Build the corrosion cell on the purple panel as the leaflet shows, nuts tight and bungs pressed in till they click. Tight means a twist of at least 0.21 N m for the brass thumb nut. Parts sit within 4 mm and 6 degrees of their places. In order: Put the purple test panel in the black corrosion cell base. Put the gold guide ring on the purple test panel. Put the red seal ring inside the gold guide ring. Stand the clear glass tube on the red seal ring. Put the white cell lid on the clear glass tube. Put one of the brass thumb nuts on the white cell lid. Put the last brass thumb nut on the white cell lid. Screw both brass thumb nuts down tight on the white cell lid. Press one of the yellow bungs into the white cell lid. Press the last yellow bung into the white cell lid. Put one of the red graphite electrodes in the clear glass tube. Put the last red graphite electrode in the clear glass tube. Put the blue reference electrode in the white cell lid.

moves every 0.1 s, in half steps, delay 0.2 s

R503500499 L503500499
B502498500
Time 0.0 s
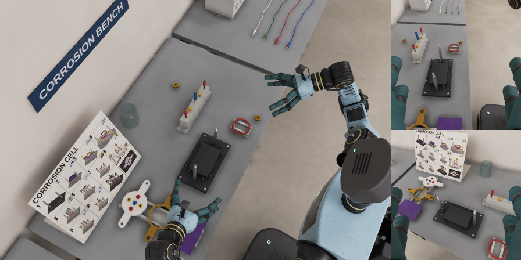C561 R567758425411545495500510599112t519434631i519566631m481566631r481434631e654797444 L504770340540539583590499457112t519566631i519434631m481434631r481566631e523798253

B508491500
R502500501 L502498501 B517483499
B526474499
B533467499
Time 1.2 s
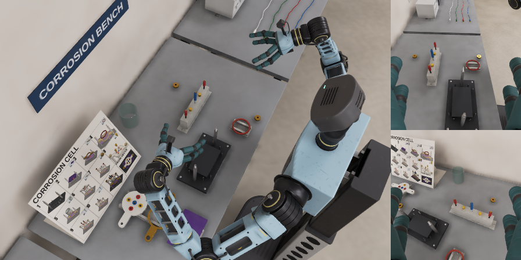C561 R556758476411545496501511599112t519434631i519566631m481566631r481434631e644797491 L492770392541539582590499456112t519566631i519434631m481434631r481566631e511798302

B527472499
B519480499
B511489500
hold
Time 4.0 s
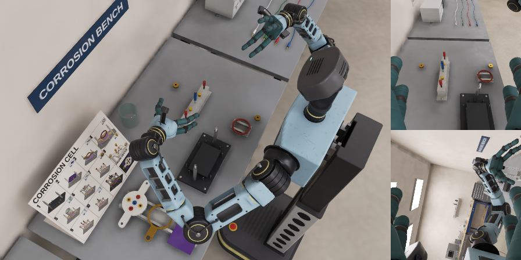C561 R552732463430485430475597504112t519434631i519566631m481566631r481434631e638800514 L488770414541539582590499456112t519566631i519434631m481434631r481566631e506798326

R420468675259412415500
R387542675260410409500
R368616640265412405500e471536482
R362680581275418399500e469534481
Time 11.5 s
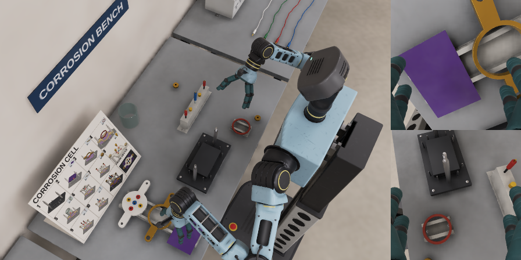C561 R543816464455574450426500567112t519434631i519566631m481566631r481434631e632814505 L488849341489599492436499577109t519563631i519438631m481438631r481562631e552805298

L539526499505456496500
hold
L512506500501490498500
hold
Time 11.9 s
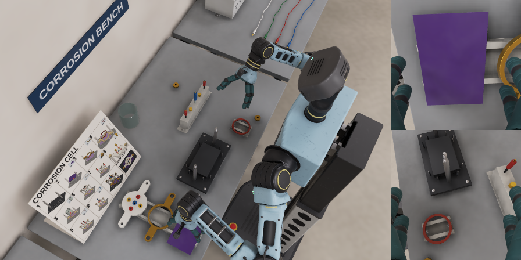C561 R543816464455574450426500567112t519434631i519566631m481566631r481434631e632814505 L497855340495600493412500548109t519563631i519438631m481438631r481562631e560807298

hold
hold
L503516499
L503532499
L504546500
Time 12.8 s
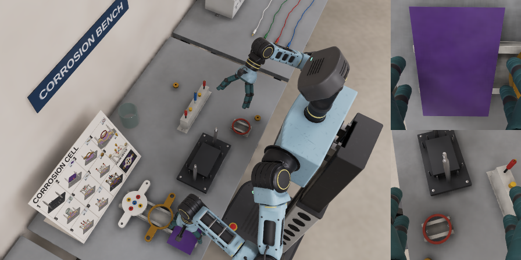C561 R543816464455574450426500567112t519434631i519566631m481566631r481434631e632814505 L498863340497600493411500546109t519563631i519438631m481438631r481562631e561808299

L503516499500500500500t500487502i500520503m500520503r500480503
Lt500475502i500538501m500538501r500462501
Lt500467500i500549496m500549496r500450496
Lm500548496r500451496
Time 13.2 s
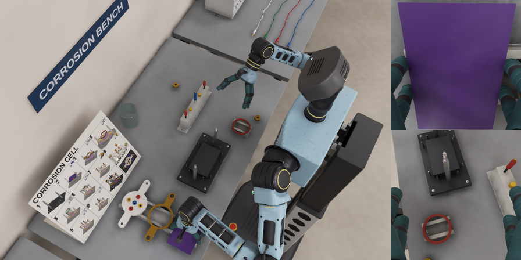C561 R543816464455574450426500567112t519434631i519566631m481566631r481434631e632814505 L498868340496600493411500546098t518558632i519444632m481443632r481558632e562808299

hold
Li500548496
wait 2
Rt500512500i500488500m500488500r500512500 L502480501
L499456506
Rt500511500i500489500m500489500r500511500 L487424520
Rt500510499i500490499m500490499r500510499 L474404538e427474487
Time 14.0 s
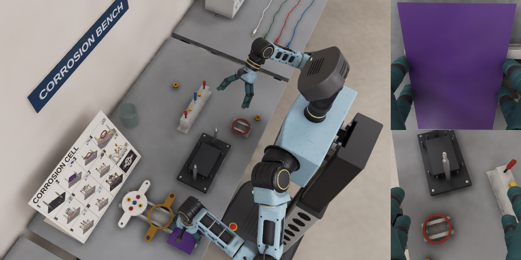C561 R543816464455574450426500567104t519440632i519561632m481561632r481439632e632814505 L498866340497600493411500545095t518556631i519444632m481444632r481556632e562808299

Rt500511500i500489500m500489500r500511500 L459394562e380444482
Rt500511500i500489500m500489500r500511500 L450394582e347412484
Rt500512500i500488500m500488500r500512500 L448400599
Rt500512500i500489500m500489500r500511500 L454410609
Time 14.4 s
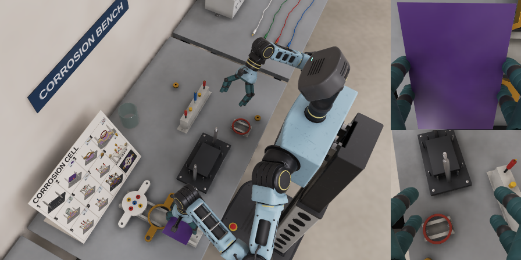C561 R543815464455574450426500567078t519454631i519548631m481548631r481452631e632814505 L493851348496600493411500546095t518556631i519444632m481444632r481556632e551805297

Rt500512500i500489500m500489500r500511500 L468426599e368402537
Rt500505500i500488500m500488500r500512500 L482442579e411448542
Rt500505500i500495500m500495500r500505500 L490454568e443514551
Rt500503500i500495500m500495500r500505500 L495458575e448548565
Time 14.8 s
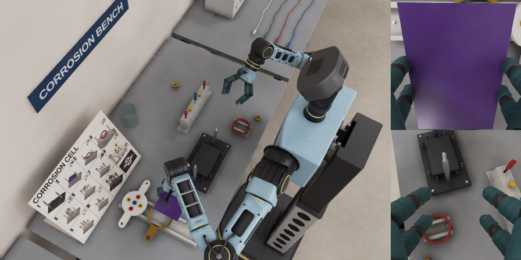C561 R543816464455574450426500567051t519468631i519535631m481535631r481465631e632814505 L486837365497600492411501546095t518556631i519444632m481444632r481556632e523787300

Rt500506499i500493499m500493499r500507499 L508454598e437550589
Rt500502500i500498500m500498500r500502500 L525452621e428532602
R502500501i500499500m500499500r500501500 L549456632e426508610
L570464630e432492611
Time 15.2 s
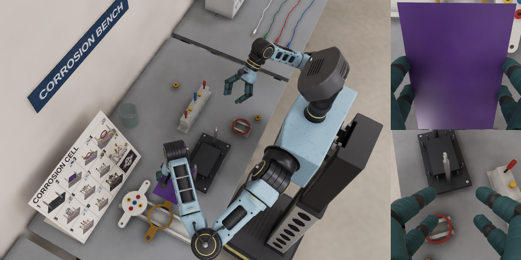C561 R543815464455575450426500567039t519473631i519528631m481528631r481472631e632814505 L485829379497600493411501545095t518556631i519444632m481444632r481556632e513791311

L590474618e442480605
L603486607e450472598
L611502593e461470592
L607518579e470470584
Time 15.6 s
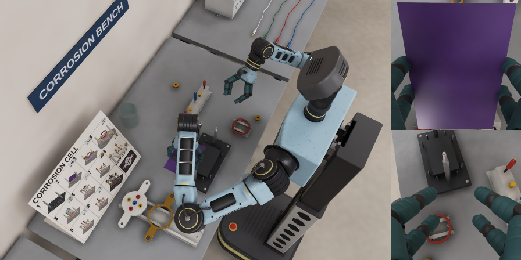C561 R543816464455574450426500567039t519472631i519528631m481528631r481472631e632814505 L497824401496600492411500546095t518556631i519444632m481444632r481556632e501792330

L586536556e481476563
L560552536e489478537
L534568517e495488513
L516578504
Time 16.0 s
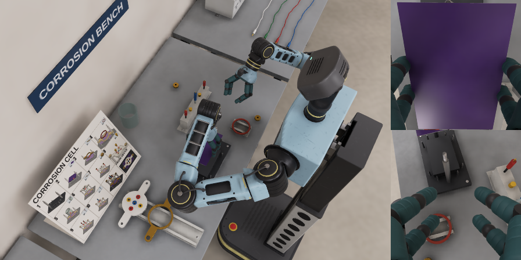C561 R543816464455574450426500567039t519472631i519528631m481528631r481472631e632814505 L513828414495600492411500546095t518556631i519444632m481444632r481556632e495787345

L505584498
L502586496
L503586499
L503582499
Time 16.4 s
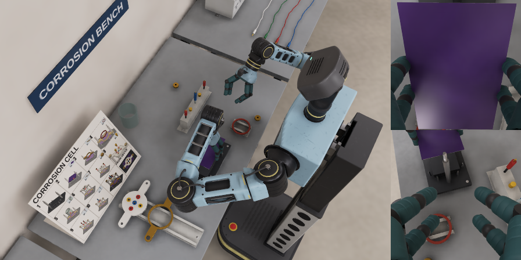C561 R543816464455574450426500567039t519472631i519528631m481528631r481472631e632814505 L516841416496600492411500546095t518556631i519444632m481444632r481556632e495787347

L503572499
L504556497
L502534496
hold
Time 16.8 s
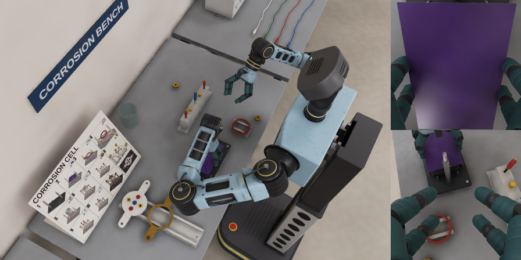C561 R543816464455574450426500567039t519472631i519528631m481528631r481472631e632814505 L516855416497600492411501546095t518556631i519444632m481444632r481556632e497792347

hold
hold
hold
hold
hold
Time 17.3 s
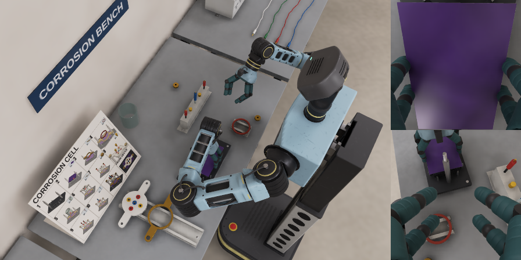C561 R543816464455574450426500567039t519472631i519528631m481528631r481472631e632814505 L516858416497600493411500545095t518556631i519444632m481444632r481556632e498794346

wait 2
L501500498
L498504499
L498508499502500501500
L498510499
L500512500
L500512500
L503512499
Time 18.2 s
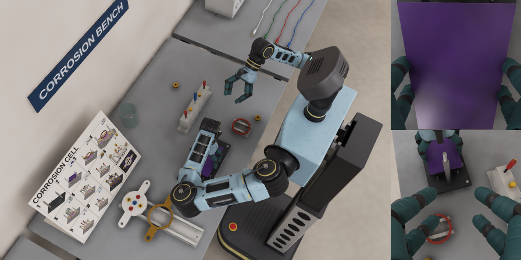C561 R543816464455574450426500567039t519472631i519528631m481528631r481472631e632814505 L516859416497600493411500545095t518556631i519444632m481444632r481556632e498794346

L501512498
L501504498t500484497i500530492m500538492r500464492
L499504497t500523498i500467499m500495497r500506497
Lt500528500i500458502m500491497r500511497
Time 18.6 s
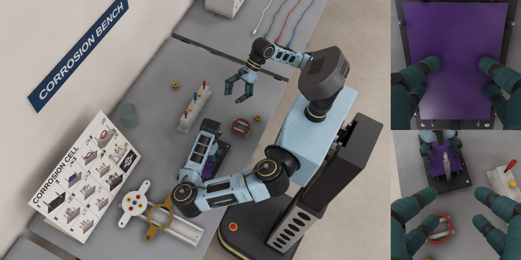C561 R544815464455574450426500567039t519472631i519528631m481528631r481472631e632814504 L516860416497600494411500546030t518529632i519482631m481455634r481544633e498795346

Lt500524500m500490497r500512497
Li500476498m500490497r500512497
Li500485498r500508498
Lt500506500i500487498m500489499r500506500
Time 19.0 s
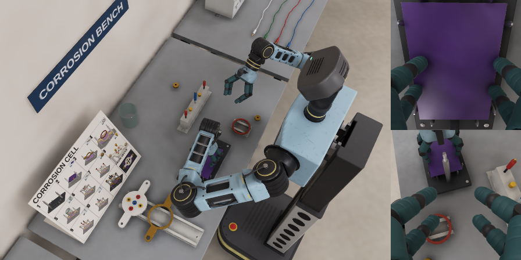C561 R543816464455574450426500567039t519472631i519528631m481528631r481472631e632814505 L515860416497600494411500546078t518551632i519456632m481450631r481551631e498795346

L501496498t500510500i500490500m500486499r500507501
L501492498i500494501m500492501r500505502
Li500498501m500499502
Lm500503502
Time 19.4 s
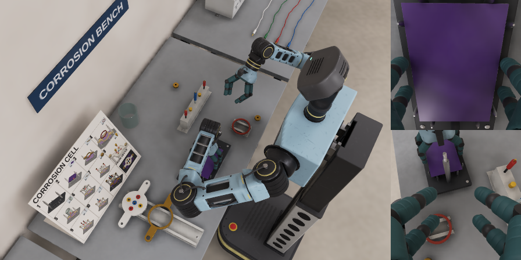C561 R543816464455574450426500567039t519472631i519528631m481528631r481472631e632814505 L516860416497600494411500545102t518558631i519439630m481438629r481560630e498795346

Lm500503501
hold
hold
L501480498
L501456498
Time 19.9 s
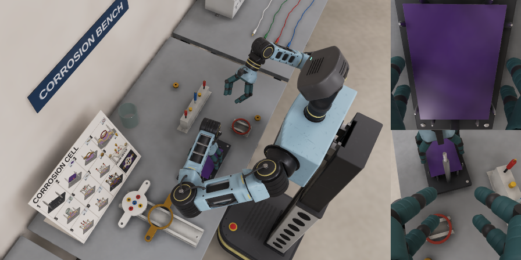C561 R543816464455574450426500567039t519472631i519528631m481528631r481472631e632814505 L515859416496600494411500545109t518563631i519437631m481437631r481563631e498794346

L496428491
L488414480t500496500i500504500m500504500r500496500
L470414454t500491502i500515503m500516503r500486503
L451424427t500497500i500503500m500503500r500497500
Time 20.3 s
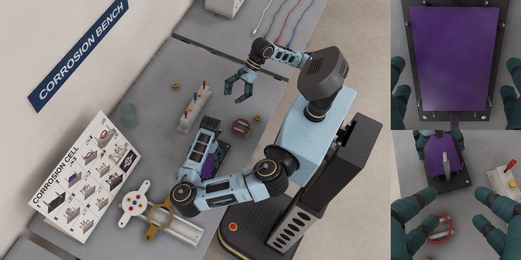C561 R543816464455574450426500567039t519472631i519528631m481528631r481472631e632814505 L515853415496600494411500545109t518563631i519437631m481437631r481563631e497792345

L432448403t500489502i500518503m500519503r500482503
L421472386t500503499i500497499m500497499r500504499
L416494379i500495498m500495498r500505498
L415508376t500506498
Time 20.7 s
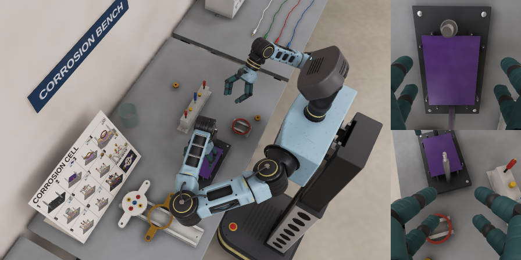C561 R543816464455574450426500567039t519472631i519528631m481528631r481472631e632814504 L508840406496600494411499546094t518556632i519446633m481446632r481554633e498785333

L416520379
L416530379
L417536381i500499500m500499500
L419540382
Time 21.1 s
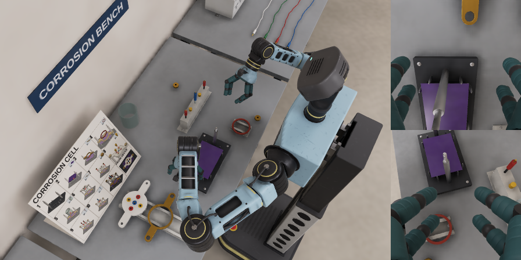C561 R543816464455574450426500567039t519472631i519528631m481528631r481472631e632814504 L493841385497600494411500546101t518559631i519442631m481442631r481559631e507777313

L425542392
L433542402
L448538424
L464530446
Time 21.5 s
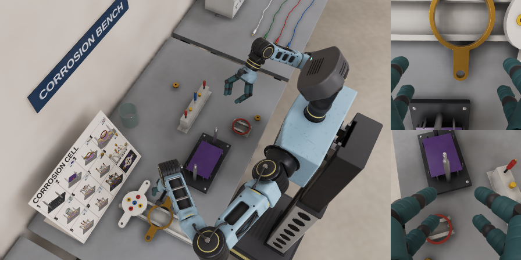C561 R543816464455574450426500567039t519472631i519528631m481528631r481472631e632814505 L479848365497600494411500546102t518559631i519441631m481441631r481559631e516772303

L481518472
hold
hold
hold
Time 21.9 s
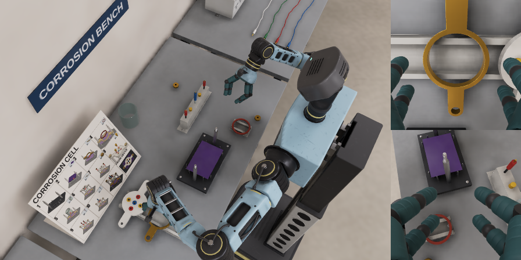C561 R543816464455574450426500567039t519472631i519528631m481528631r481472631e632814505 L471853354497600494411500546102t518559631i519441631m481441631r481559631e518771301

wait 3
L504498502
hold
L504498502
hold
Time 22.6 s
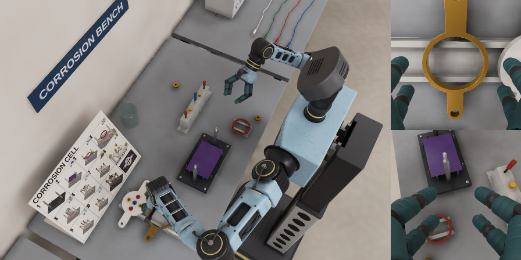C561 R543816464455574450426500567039t519472631i519528631m481528631r481472631e632814505 L471854354496600494411500545102t518559631i519441631m481441631r481559631e518771301

hold
L502512501
L503528499501500498500
L504540500
L504544500
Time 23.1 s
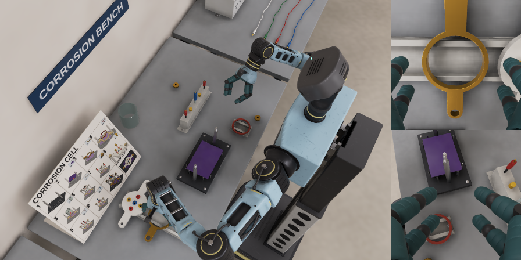C561 R543816464455574450426500567039t519472631i519528631m481528631r481472631e632814505 L471854354496600494411500545102t518559631i519441631m481441631r481559631e518771301

L503542499
L502538501t500494500i500506500m500507500r500494500
L502526501t500495501i500504501m500505501r500496501
L502514501t500487502i500519503m500520503r500480503
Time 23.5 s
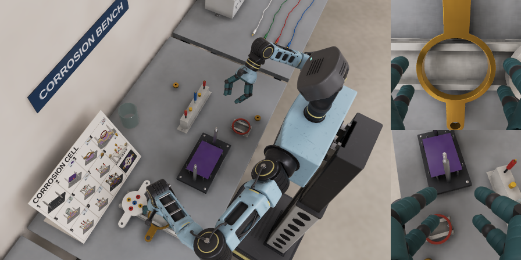C561 R543816464455574450426500567039t519472631i519528631m481528631r481472631e632814505 L471861354498600494411500545102t518559631i519441631m481441631r481559631e516774303

Lt500495500i500504500m500505500r500495500
Lt500501500i500499500m500500499r500501500
Lt500489501i500517501m500518501r500484501
L503500499t500476500i500537498m500537498r500464498
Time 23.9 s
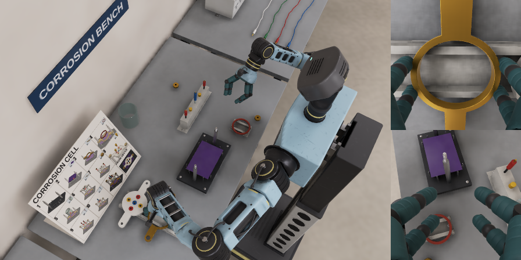C561 R543816464455574450426500567039t519472631i519528631m481528631r481472631e632814505 L471865354497600494411500545090t518553632i519447632m481448632r481552632e515775304

Lt500468499i500548494m500548494r500453494
Lt500469498m500547493
hold
hold
L504478502
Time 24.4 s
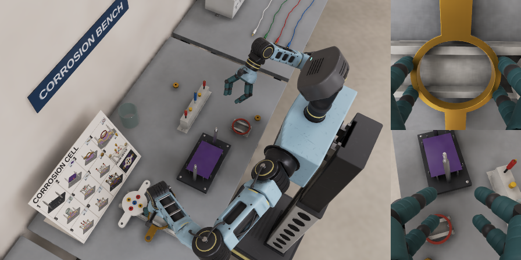C561 R543816464455574450426500567039t519472631i519528631m481528631r481472631e632814505 L471865354497600494411500545087t519551632i519448632m481449632r481551632e515775304

L502452508
L503416524
L504392546
L510384574
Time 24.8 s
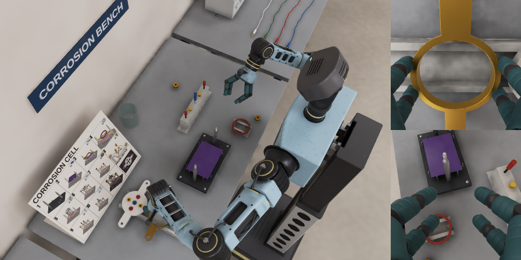C561 R543816464455574450426500567039t519472631i519528631m481528631r481472631e632814505 L472861355497600494411500545086t519551631i519448632m481449632r481550632e516774303

L515384597
L524396614e449508552
L536406625
L553420627
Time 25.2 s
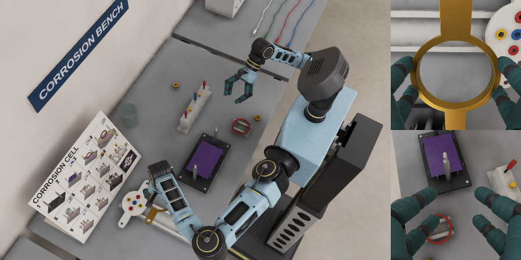C561 R543816464455574450426500567039t519472631i519528631m481528631r481472631e632814505 L473842367497600494411500545086t520551631i519448632m481449632r481550632e514773305

L569432627
L586446622
L597456618
L611470609
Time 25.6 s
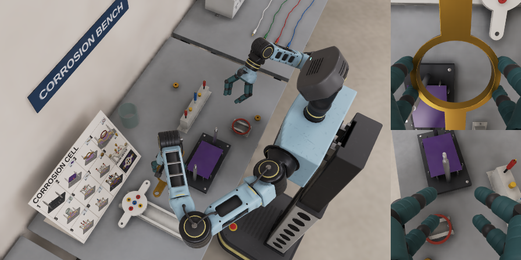C561 R543816464455574450426500567039t519472631i519528631m481528631r481472631e632814505 L482829389497600494411500545086t520551631i519448632m481449632r481550632e504775316

L621480599
L623494584i501547493m501547492r501456493
L617508569i501547493m501547492r501456493
L592520548i501547494m501547493r501456494
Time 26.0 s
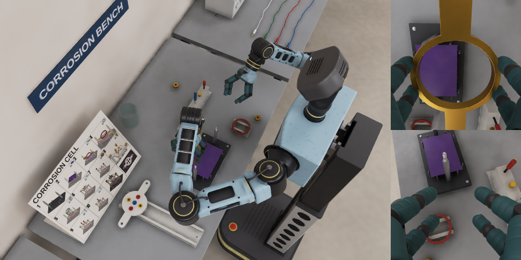C561 R543816464455574450426500567039t519472631i519528631m481528631r481472631e632814505 L500824407497600494411500545086t520551631i519448632m481449632r481550632e496778333

L563528530i501546494m501547493r501456494
L533522514i501546494m501547493r501456494
Li502546494m502547493r502456494
Li502547494m502547493r502456494
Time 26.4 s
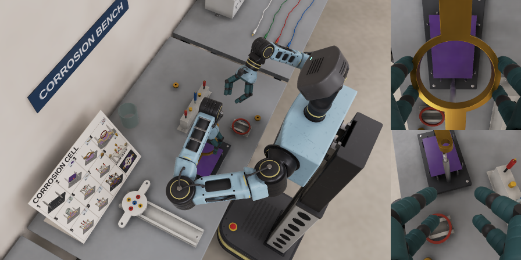C561 R543816464455574450426500567039t519472631i519528631m481528631r481472631e632814505 L515827416497600494411500545086t520551631i519448632m481449632r481550632e494782346

Li502547494m502547493r502456494
Li502546494m502547493r502456494
Li502546494m502547493r502456494
Li502546494m502547493r502456494
Li502547494m502547493r502456494
L499500497i502547494m502547493r502456494
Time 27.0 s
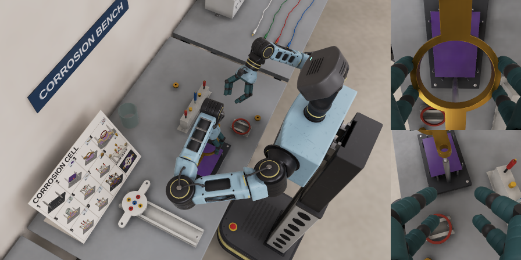C561 R543816464455574450426500567039t519472631i519528631m481528631r481472631e632814505 L516828416497600494411500546086t520551631i519448632m481449632r481550632e494782347

Li502547494m502547493r502456494
Li502547494m502547493r502456494
Li502546494m502547493r502456494
Li502547494m502547493r503456494
Lt498470498i503547493m503547492r503456493
Li503547493m503547492r503456493
L502500496i503546494m503547493r503456494
L502504496503502499500i503546494m503547493r503456494
L503510495i503546494m503547493r503456494
L504512497504502497500i503547494m503547493r503456494
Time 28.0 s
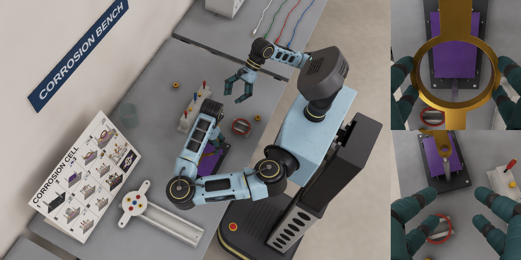C561 R543816464455574450426500567039t519472631i519528631m481528631r481472631e632814505 L515828416497600494411500546086t520551631i519448632m481449632r481550632e494783347

L504512497i503546494m503547493r503456494
L501512498i503546494m503547493r503456494
L501512498i503546494m503547493r503456494
L501512498i503547493m503547492r503456493
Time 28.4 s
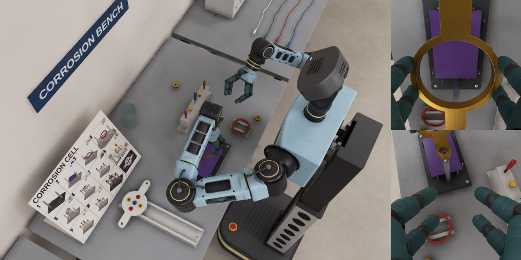C561 R543816464455574450426500567039t519472631i519528631m481528631r481472631e632814505 L516830416498600496411501547086t520551631i519448632m481449632r481550632e494783346

L503512499i503547493m503547492r503456493
L503512499i504546494m503547493r504456494
L503512499i504546494m504547493r504456494
L501512498i504546494m504547493r504456494
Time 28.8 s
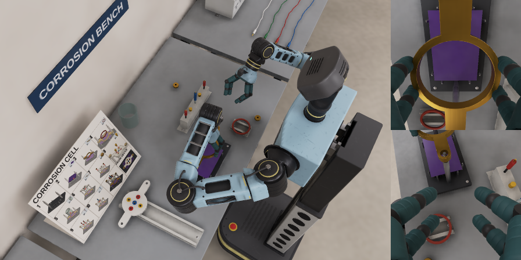C561 R543816464455574450426500567039t519472631i519528631m481528631r481472631e632814505 L516833416498600496411501547086t520551631i519448632m481449632r481550632e495784345

L501512498t497470498i504547493m504547492r504456493
L501512498i504547493m504547492r504456493
L504512497i504546494m504547493r504456494e500498500
L504514497i504546494m504547493r504456494
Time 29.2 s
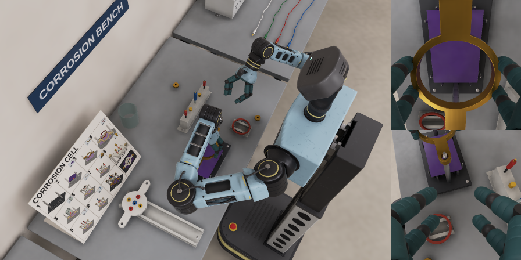C561 R543816464455574450426500567039t519472631i519528631m481528631r481472631e632814505 L515835416498600496411501547086t519551631i519448632m481449632r481550632e495785345

L501510498i504546494m504547493r504456494
L501506498i504547493m504547492r504456493
Li504547493m504547492r504456493
Li504547493m504547492r504456493
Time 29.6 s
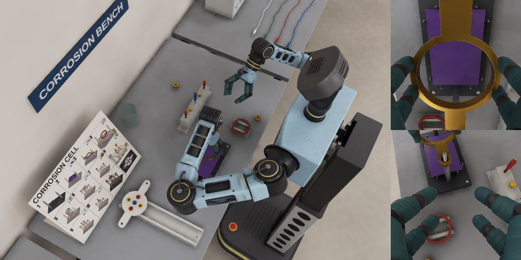C561 R543816464455574450426500567039t519472631i519528631m481528631r481472631e632814505 L516838416499600496411501546086t519551631i519448632m481449632r481550632e495785345

Li504546494m504547493r504456494
Li504546494m504547493r504456494
L503500499i504546494m504547493r504456494
L503514499i504547493m504547492r504456493
L503530499i504547493m504547492r505456493
L501546498i505547493m504547492r505456493
L501554498i505546494m505547493r505456494
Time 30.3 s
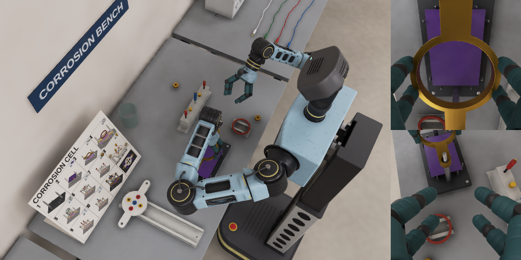C561 R543816464455574450426500567039t519472631i519528631m481528631r481472631e632814505 L516839416498600496411500546086t519551631i519448632m481449632r481550632e495786345

L501558498i505546494m505547493r505456494
L503560499i505546494m505547493r505456494
L503558499i505547493m505547492r505456493
L503554499i505546493m505547492r505456493
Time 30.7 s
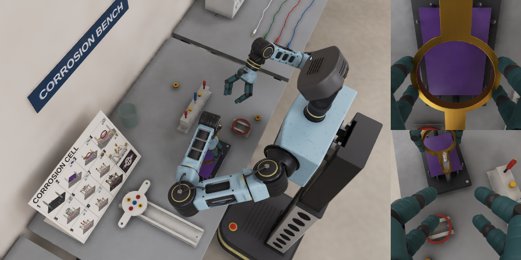C561 R543816464455574450426500567039t519472631i519528631m481528631r481472631e632814505 L516847416499600496411501546086t519551631i519448632m481449632r481550632e496789345

L501544498i505546493m505547492r505456493
L501534498i505546494m505547493r505456494
L501518498i505546494m505547493r505456494
Li505546494m505547493r505456494
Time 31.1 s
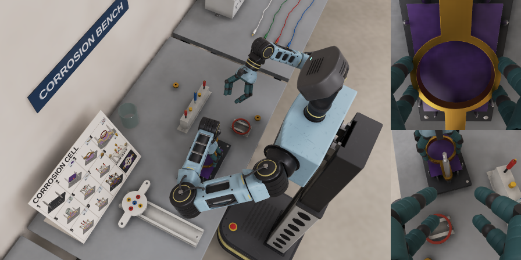C561 R543816464455574450426500567039t519472631i519528631m481528631r481472631e632814505 L516857416499600496411501546086t519551631i519448632m481449632r481550632e498793345

Li505546494m505547493r505456494
Li505546494m505547493r505456494
Li505546494m505547493r505456494
Li505546494m505547493r505457494
Lt499485501i503524500m503524500r503477500
Lt501500500i500499500m500499500r500499500
Lt500502500i500498500m500498500r500502500
Lt500504500i500496500m500496500r500504500
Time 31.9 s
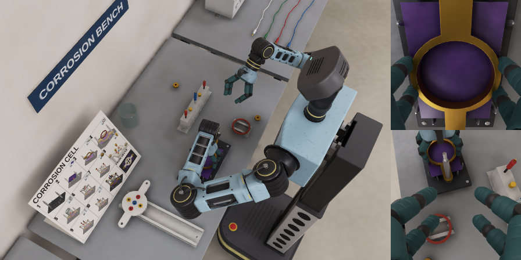C561 R543816464455574450426500567039t519472631i519528631m481528631r481472631e632814505 L516860416498600496411500546087t519551631i519448632m481449632r481551632e498794345

Lt499507500i500495500m500495500r500506500
Lt499507500i500494500m500494500r500507500
Lt499504500i500498500m500496500r500505500
Lm500499500r500502499
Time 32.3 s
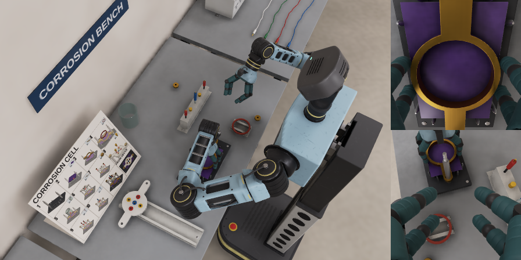C561 R543816464455574450426500567039t519472631i519528631m481528631r481472631e632814505 L516860416498600496411501547099t519557631i519442632m481443631r481556632e498794345

Lt500499500
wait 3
R508518498499494502500t500506500i500494500m500494500r500506500 L503480499
R516538495496488503500t500504499i500495499m500495499r500505499 L501464498
R532568488493480505500t500515496i500478493m500478493r500523493 L494458503500508500500
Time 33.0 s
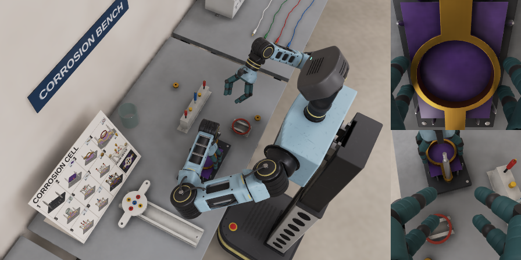C561 R543816464455574450426500567039t519472631i519528631m481528631r481472631e632814505 L516860416498600496411501547101t519559631i519441632m481441631r481559631e498794345

R547590480492476507500t500505500i500495500m500495500r500505500 L484464509500520500500t500496500i500503500m500504500r500496500
R566606468492476507500t500503501i500497501m500497501r500503501 L469470519500538500500
R575612459492480507500t500498501i500502502m500502502r500498502 L455474528499552502500i500503500r500496500
R578606454493488505500t500513495i500480492m500480492r500520492 L443476533499562502500t500497501i500505501m500505501r500494501
